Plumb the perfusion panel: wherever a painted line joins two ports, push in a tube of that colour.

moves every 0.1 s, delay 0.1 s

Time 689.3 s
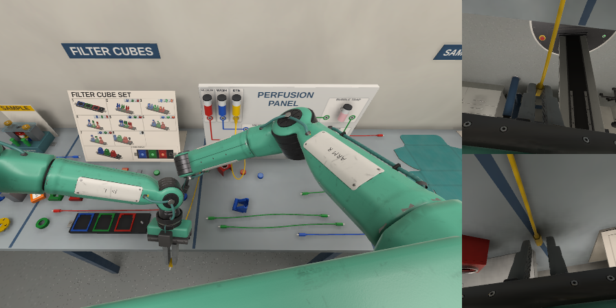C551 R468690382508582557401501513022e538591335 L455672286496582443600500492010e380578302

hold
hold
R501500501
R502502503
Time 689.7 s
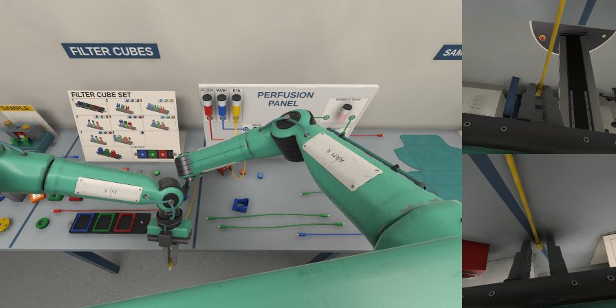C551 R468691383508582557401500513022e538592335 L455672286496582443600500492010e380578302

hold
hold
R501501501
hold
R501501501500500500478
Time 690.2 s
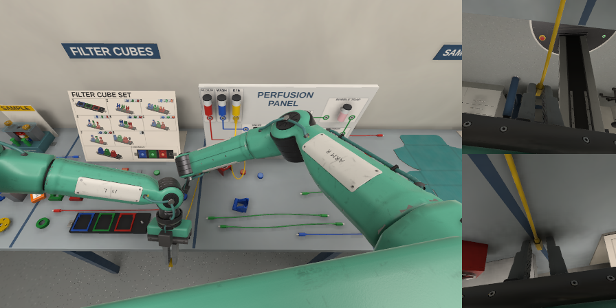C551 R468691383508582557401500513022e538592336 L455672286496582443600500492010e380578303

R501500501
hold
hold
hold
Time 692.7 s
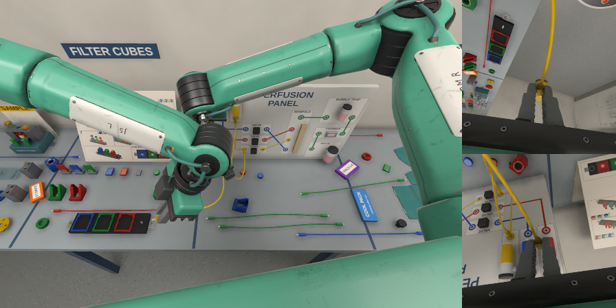C551 R484608369500583556400499501010e573536341 L461610297445582485527501404010e407527314

R504484495 L501488502500507501500e507481496
R501492498 L500494501e504491498
R500497499 L500498500500501500500e500497499
hold
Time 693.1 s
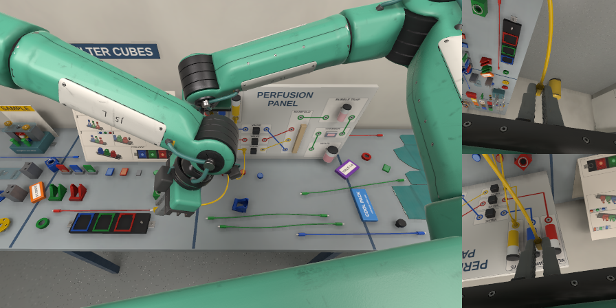C551 R485602368500582557400500500010e575533340 L461606298443581490518500402010e410521313

hold
L500499498
hold
hold
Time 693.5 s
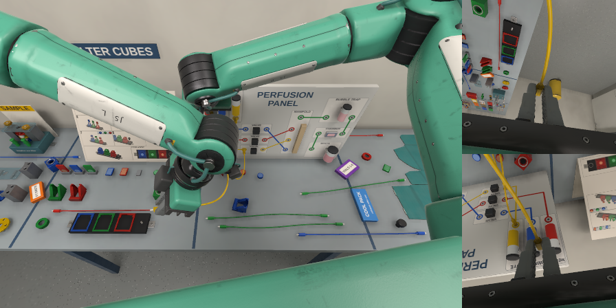C551 R485602368500582557400500500010e575533340 L461606298443582490518500402010e410521313

R499499498 L499499498
hold
hold
hold
B500499499
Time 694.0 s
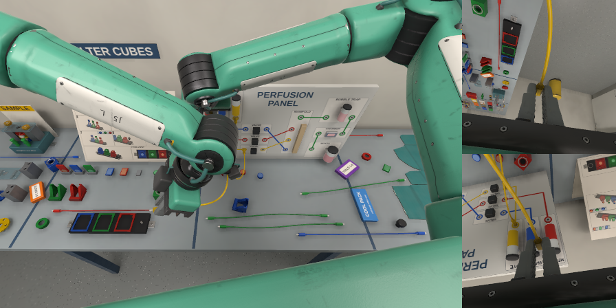C551 R485602367500582557400500500010e575533340 L461606297443582490518500402010e410521312

B502493489
B504483472
R504500501500500501500 B506473456
B506469449
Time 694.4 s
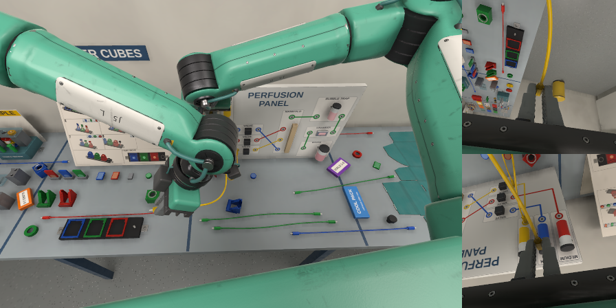C551 R486602368501582557400501500010e573533341 L462606298443582490518500402010e408521310

B506471453
L501499498 B504480468
B502492487
R489497494
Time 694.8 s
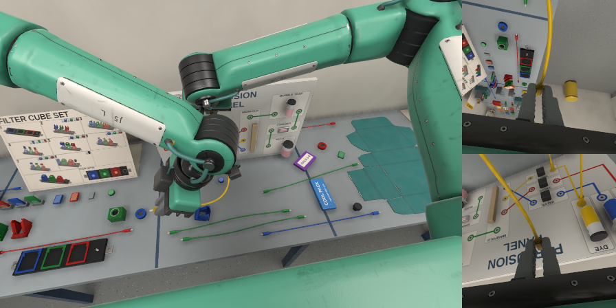C551 R484602367499583556400499500010e571533339 L460605297442581490518500402010e406521311

hold
hold
hold
hold
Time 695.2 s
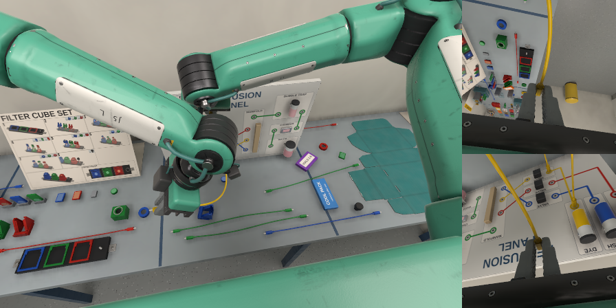C551 R485602368500582557400500500010e575533340 L461606298443582490518500402010e410521312

hold
hold
hold
hold
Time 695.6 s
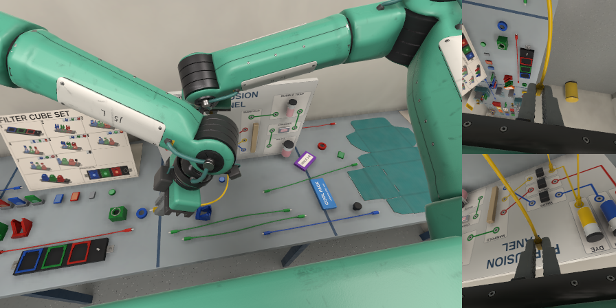C551 R485602368500582557400500500010e575534340 L461606298443582490518500402010e410521313

hold
R506501500 L503503504500503500500
R512503500500499500500 L505508509500506500500
R520506501 L508516517500510500500
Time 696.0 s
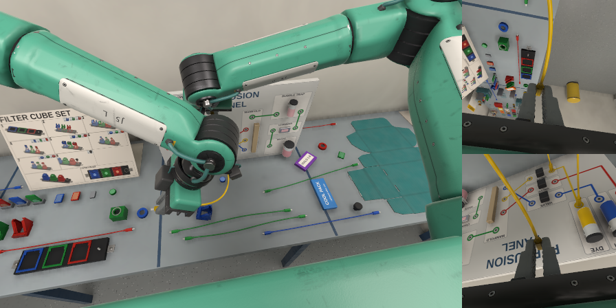C551 R487603368500582557400500500010e577534340 L462607300443582492514500401010e411523313

R528509502500499500500 L510522525500515500500
R534512502500498500500 L512527531500518500500
R536513503500498500500 L514529534501520500500
R536514502500498500500 L514531534501520499500
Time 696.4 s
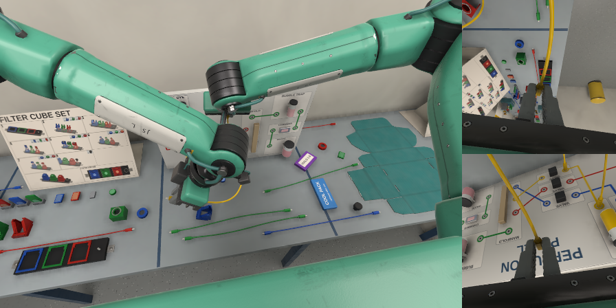C551 R500608369498582557400500497010e590537337 L467618312442581506489500401010e418530317

R536514502500498500500 L514530534501520499500
R535515502500498500500 L514530534500521499500e516515506
R535516502499498499500 L514530534500521499500
R535517501499498499500 L514530534501521499500
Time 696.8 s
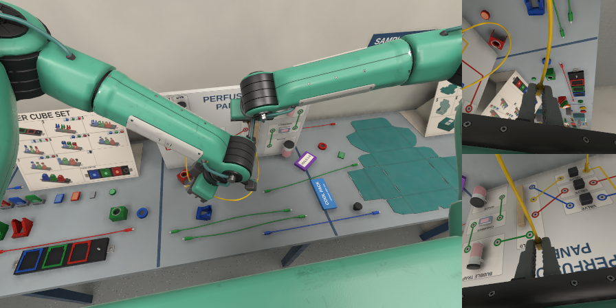C551 R515614370496583556400500494010e605541332 L472632327446581522461499408010e424537320

R534518501500498500500 L515531534501520499500
R533519501500498500500 L515530534501520499500
R532520501e526510484 L515530534500521499500
R531523500500498499500e524510484 L514530534500521499500
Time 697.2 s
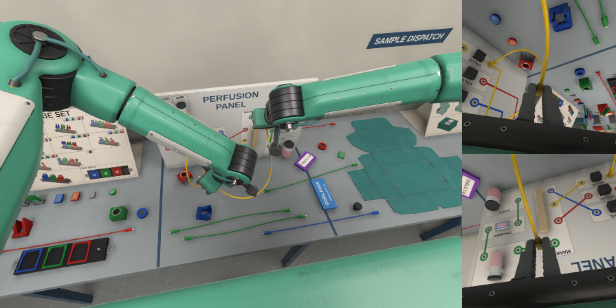C551 R529623371495583555400499491010e618546325 L479645342455581537436500423010e429544322

R528525499e522511485 L515530533500520499500
R524528497500498500500 L515530533501520499500
R519531496500498500500e509509493 L516530533501521499500e500530502
R511534495500498500500e505517497 L516530533500521499500e495535501
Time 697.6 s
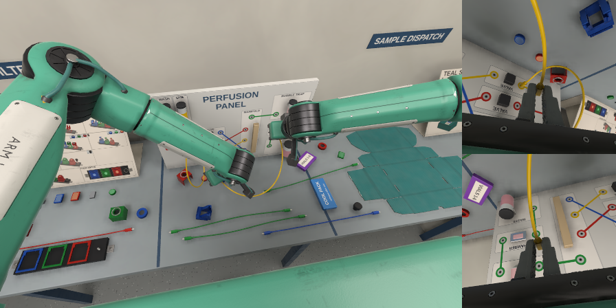C551 R541637371493583555401499488010e625551319 L486659358470582549414500449010e432553323

R503534494500498500500 L513529534500520499500e491539499
R495533494500498500500 L509527535501519499500e492533498
R489528496500498500500 L506523536501518499500e496525498
R488523501 L502518536501516499500e492524497
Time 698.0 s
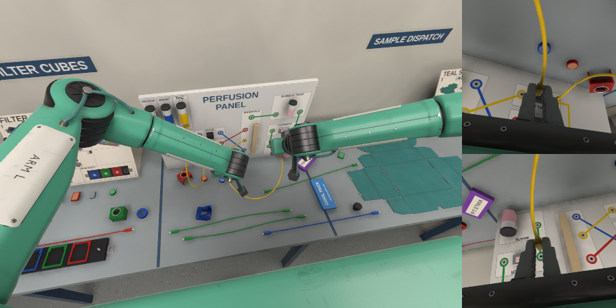C551 R539651369492583555401499485010e624559321 L490671374484581556404499473010e430566322

R489516506500499500500 L499512533500512499500e492522497
R492509509500499500500 L497507524500507499500e496514498
R495504508 L497502516501504500500e500506499
L498500506
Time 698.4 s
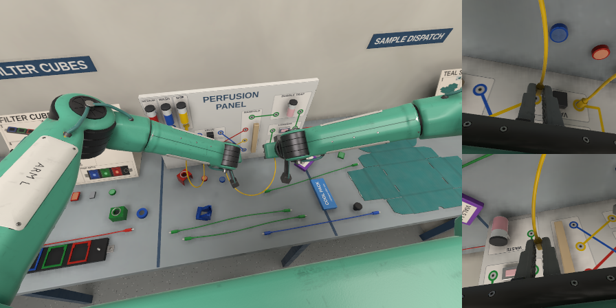C551 R537654373491583555401499485010e620561324 L489673383490581557401499483010e428572321

R499499500
hold
R499499499 L499499499
hold
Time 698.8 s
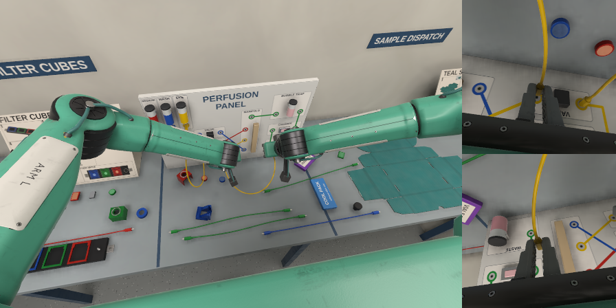C551 R536654373491583555401499485010e619562324 L489673383490581557401500483010e428572321

L499500501499500499500
L498500503
L498499504
L498499504
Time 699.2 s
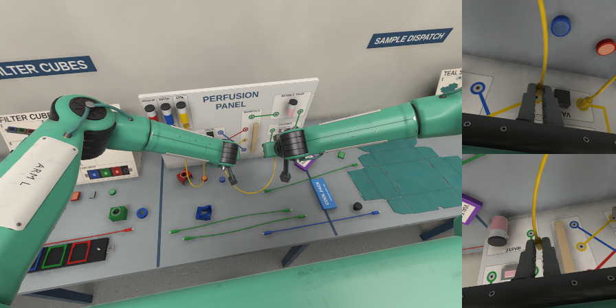C551 R536654373491583555401499485010e619562324 L489674385490582557401500483010e428572321

L499499504
L498499504
L498498505
L497498507
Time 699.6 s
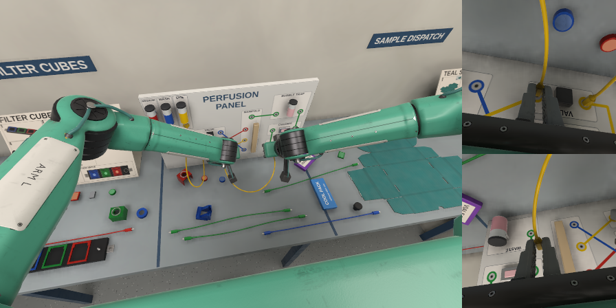C551 R536654373491583555401499485010e619562324 L489674387491582556401500483010e428572321

L496498510502499500500
L495498513503499500500
L493498516504499501500
L492498518505499501500
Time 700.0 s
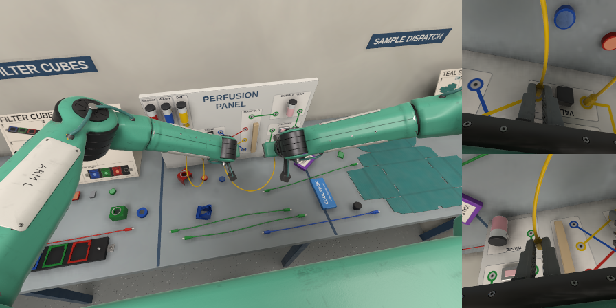C551 R536654374491583555401499485010e619562326 L488674390490582557402500483010e428573322

hold
L493497514
L494498511
L496498506502500501500
L497498502501500500500
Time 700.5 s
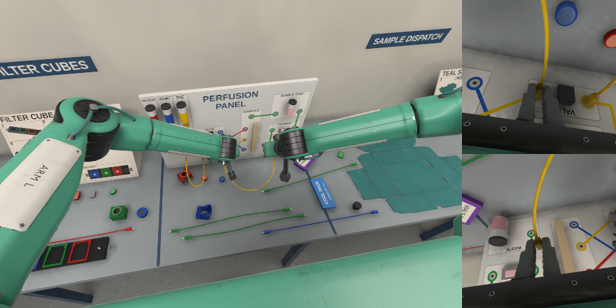C551 R536654374491583555401499485010e619562326 L488674390490582557402500483010e428573322

L499498499
L499498498501500500500
hold
hold
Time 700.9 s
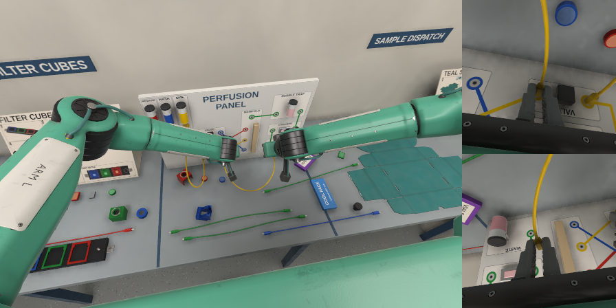C551 R536655373491583555401499485010e619562324 L488674388491582557401501483010e428573321

hold
L499498499500500500512
L499498500
L499498498
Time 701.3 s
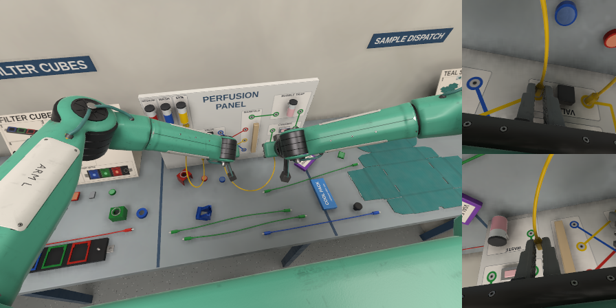C551 R536654373491583555401499485010e619562324 L488673388491582556401501483022e428573321

L500497495
R498499499 L500493490500499500500
R496499498 L500489486500498500500
R491500497 L499484478500497500500
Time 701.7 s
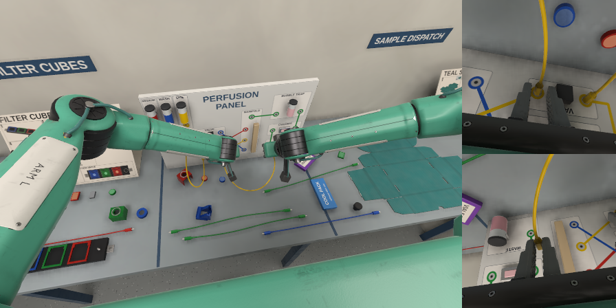C551 R536654373491583555401499485010e619562325 L489671385490582556402501482022e427571321

R485500497 L497479472500495500500
R478500496 L493474468500494500500
R473501496 L488471466500494500500
R470503498 L483467465500493500500
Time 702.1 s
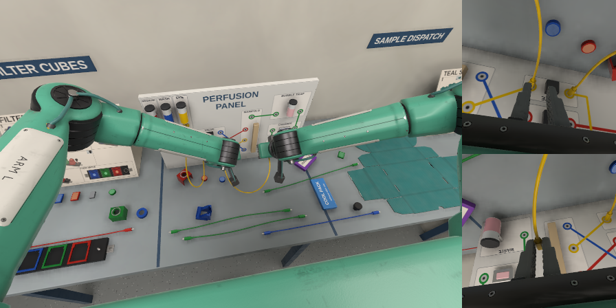C551 R529655372491583555401499484010e612564329 L487663375486582556403501475022e421563322

R469504502 L478464466500492500500
R473506510 L476463467499492500500
R479507518 L476463467499493500500
R486508523 L479467470499493501500
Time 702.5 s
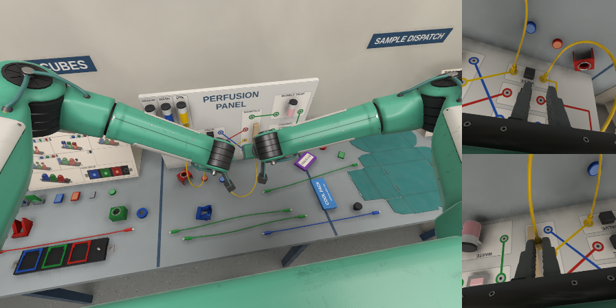C551 R518658375491583555401500485010e602567334 L479648361481582554406501465022e411551319

R491507522 L482472475500494501500
R495504517e488500505 L487480482500496500500
R498501512 L492487489500497500500
R499499506 L496494494
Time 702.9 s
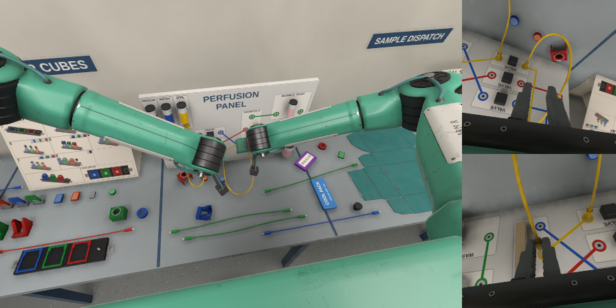C551 R515661384491583555401500485010e597568336 L472638351477582552409501458022e405545317

L498497497
hold
hold
hold
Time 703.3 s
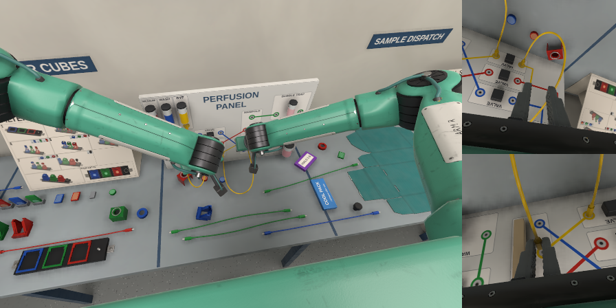C551 R514661385491583555401500484010e597568336 L472637351476582552409501458022e405545317

hold
L500500500
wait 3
R498499501
R497499504501499500500
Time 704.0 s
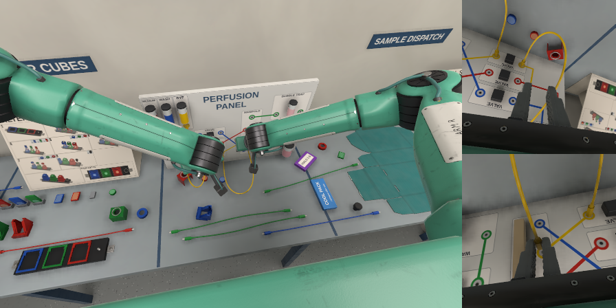C551 R514661385491583555401500485010e597568336 L472637351476582552409501458022e405545317

R497499506
R498499505
R498498505
R499498505
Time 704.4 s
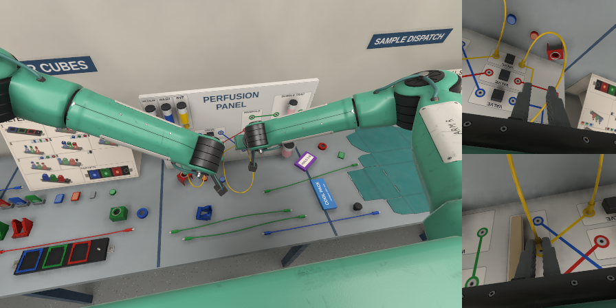C551 R513661387490583555401500484010e596568337 L472637351476582552409501458022e405545317

R499498507
R498498509
R499498512502501501500
R499498515504501501500
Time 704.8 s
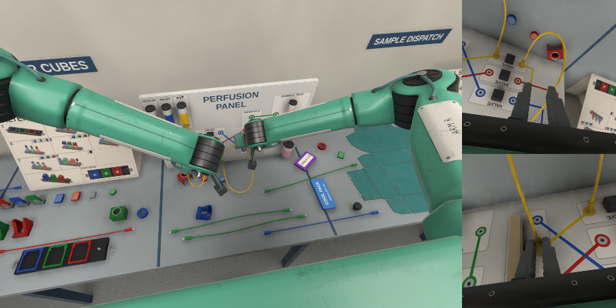C551 R513661389491584554401499484010e595568338 L472637351476582552409501458022e405545318

R499498518
R500498519505501500500
R500498519
R500498517
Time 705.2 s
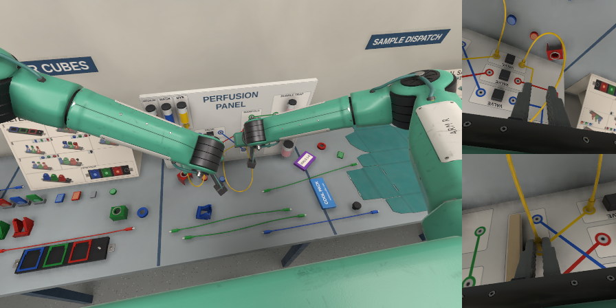C551 R513661392490583555401499484010e594568339 L472637352476582552409501458022e405545319

R500498511503500500500
R500498506502500500500
R500498503502500500500
R499498500501500500500
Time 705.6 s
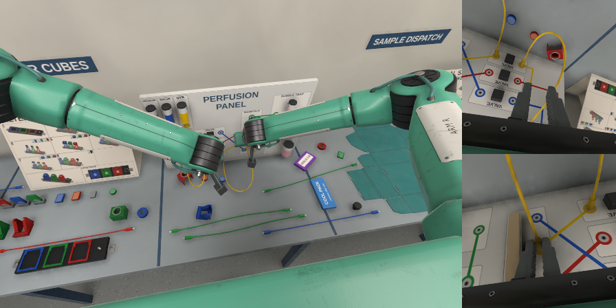C551 R513661390490583554401499484010e595568338 L472637352476582552409501458022e405545318

R499498500
hold
hold
hold
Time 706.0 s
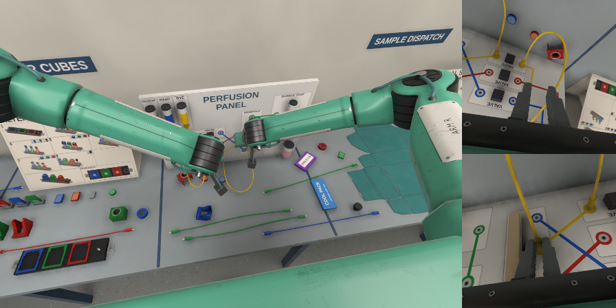C551 R513661390490583554401499484010e595568337 L472637351476582552409501458022e405545317

R499498505502500500500
R499498510503500500500
R500498513504500501500
R500498515505501501500
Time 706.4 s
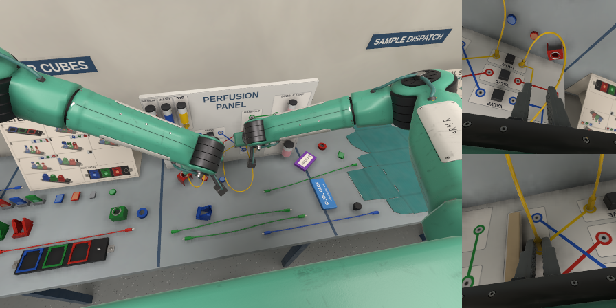C551 R513661391490583555401499484010e595568339 L472637352476582552409501458022e405545318

R500498515
hold
hold
R500498514
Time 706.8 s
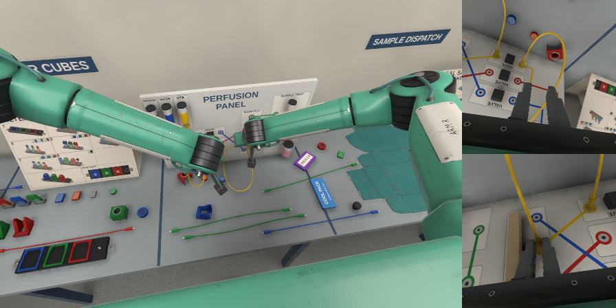C551 R513661392490583555401499484010e594568339 L472637352476582552409501458022e405545319

R500498511503500500500
R500498506502500500500
R499498503501500500500
R499498500
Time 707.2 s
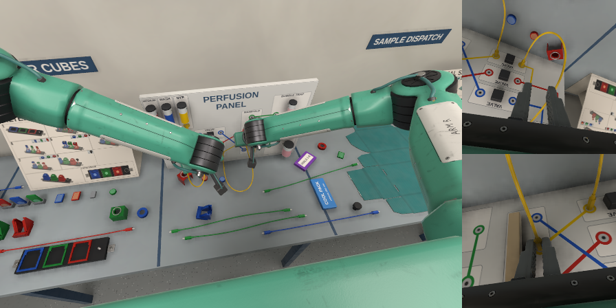C551 R513661390490583554401499484010e595568338 L472637352476582552409501458022e405545318

R499498500501500500500
hold
hold
hold
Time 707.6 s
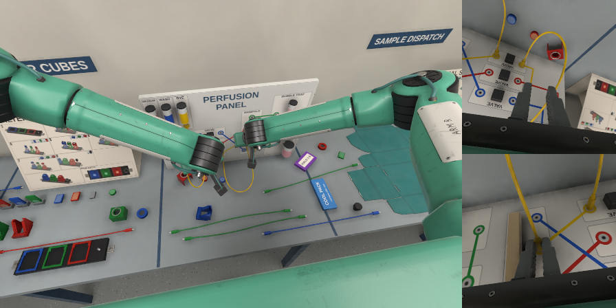C551 R513661390490583555401499484010e595568337 L472637351476582552409501458022e405545317

R499498505502500500500
R499498510503500500500
R500498513504500500500
R500498515
R500498515
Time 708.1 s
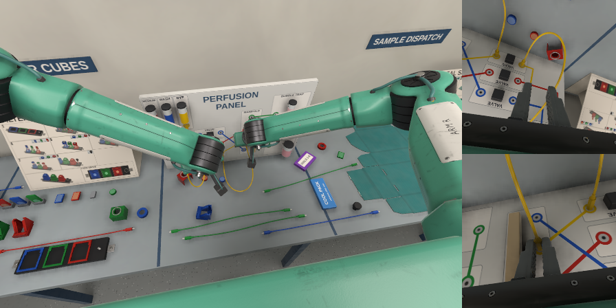C551 R513661391490583555401499484010e595568339 L472637352476582552409501458022e405545319

R500498515504501501500
hold
R500498514
R500498511503500500500
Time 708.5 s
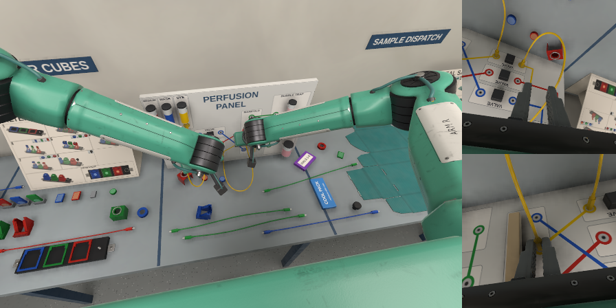C551 R513661392490583555401499484010e595568339 L472637352476582552409501458022e405545319

R500498506502500500500
R499498503
R499498500501500500500
R499498500501500500500
